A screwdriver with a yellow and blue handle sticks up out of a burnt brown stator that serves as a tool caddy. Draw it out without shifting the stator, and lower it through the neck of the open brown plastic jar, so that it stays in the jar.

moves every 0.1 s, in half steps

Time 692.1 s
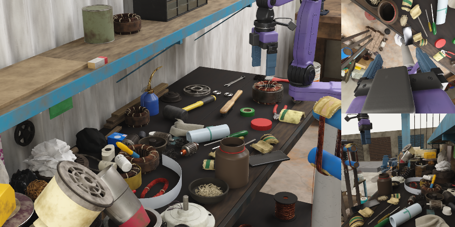C522 R571639689500600500471500596094e617584738

hold
R487504501
R470510501
R444518503501500503500
R420526503503498507500
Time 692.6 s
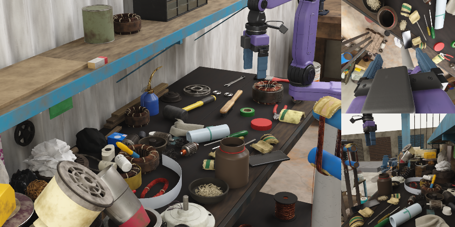C522 R562642690499600500471499596094e614583735

R405534505504498512500
R398540507505498518500
R396544506505496521500
R396546506505496521495
R396548506506498523500
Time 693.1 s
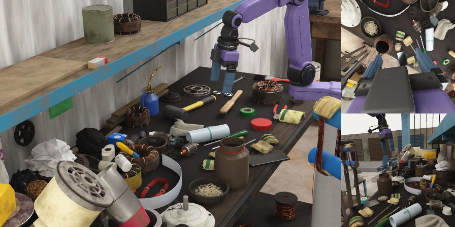C522 R534654691483598505469490595094e600585726

R398550507506498523485
R399552506506496523500
R399552506506496523490
R402554505507496522500
R402556505507496522490
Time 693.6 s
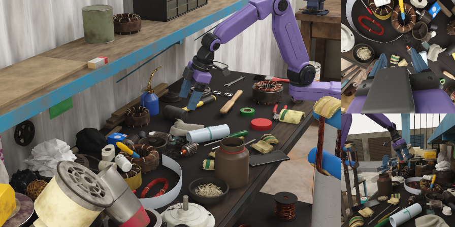C522 R506669693463593510470478593059e584591718

R403556504506496523500
R404556502504496522497
R404558502505496521500e436554483
R406560503504496519500
R412558500503498514500
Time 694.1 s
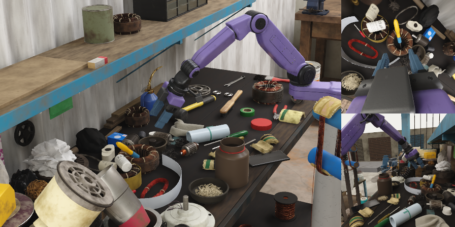C522 R480685695447584513471468590056e566604713

R419554498503498509500
R436542497
R458528498499500504500
R475516497
hold
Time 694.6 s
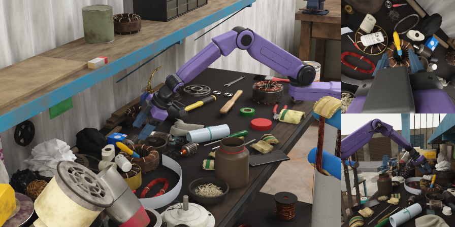C522 R467694695444582513472466590056e555616710

hold
hold
hold
R488510499
R474522499
R461532497
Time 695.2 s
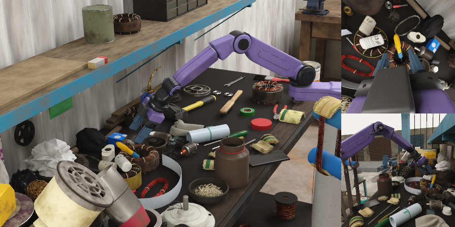C522 R463697694444582513472466590056e553620709

R452536499
R454534500
R460530499500500500490
R467524499
R474518499500500500484
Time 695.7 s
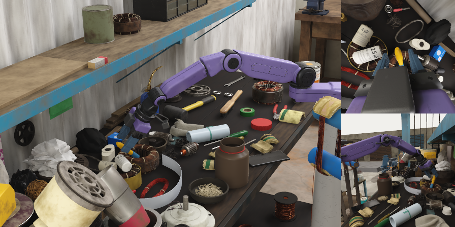C522 R452705694444582513472467590056e545635706

R480514501
R485510497
R491506499
hold
hold
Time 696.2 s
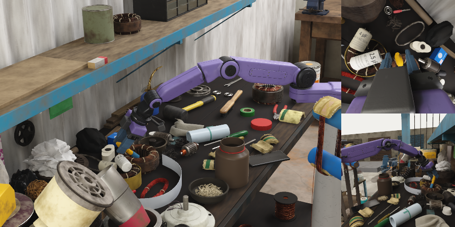C522 R450707694444582513472467590040e543641705

R500500500499500502460
hold
hold
hold
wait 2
R498482499
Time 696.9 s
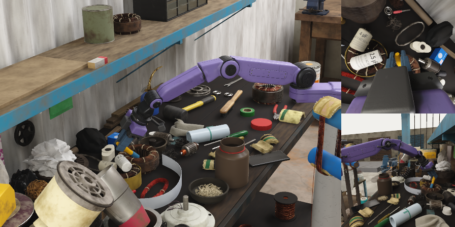C522 R450707694444582513472467590017e543640706

R498464499500502500500
R501446498499504502500
R507434497498508503500
R515418496497514508500
R525410495495522514500
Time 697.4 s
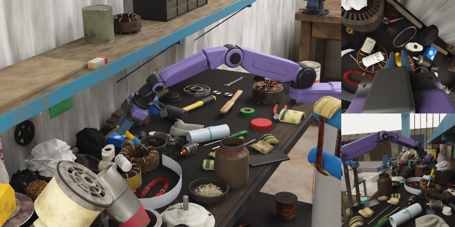C522 R452689693441579516482468593017e546630705

R539408496493528517500
R552414495493530517500e552426502
R565422494493530517500
R573430497493532517500
R579436491492532519500
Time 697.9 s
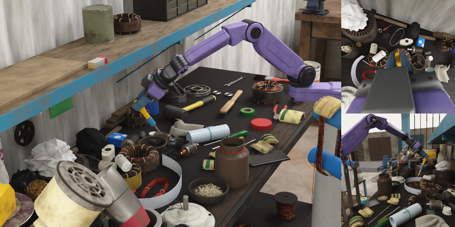C522 R469666691435570529514474595017e561610705

R583444492492532519500
R589452491493532517500
R593458491493532517500
R596466491493532517500
R597470489491532516500
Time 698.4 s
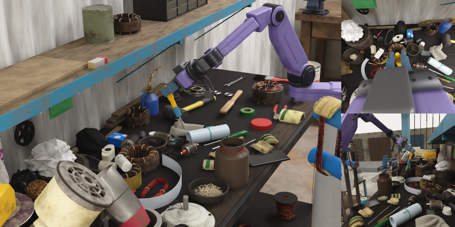C522 R494654689434561544545486588017e579597705

R600476489491532516500
R603482488493532517500
R604490487494530515500
R605498485495524511500
R600508486495516507500
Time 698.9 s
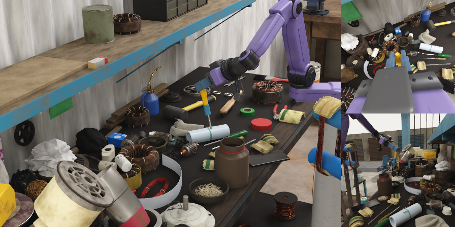C522 R522651686438555556567499575017e592590703

R587514487498508503500
R563518490500504500500
R539518493
R519510496
hold
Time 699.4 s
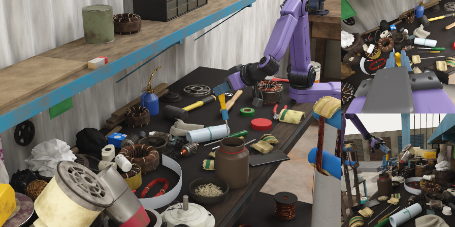C522 R534654684439555557569500573017e598589702

hold
hold
R503520495
R508542491
R512566486
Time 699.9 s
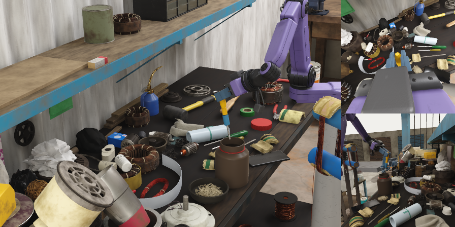C522 R536660683439554558569500573017e597590700

R515584486500500500500
R516592484e482538449
R516590484
R515582486
R513570487
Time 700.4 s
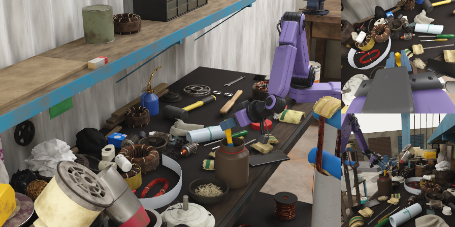C522 R540684679439554558569500573017e592599685

R511554491
R508542491
R507534493
R506526495
R502518497
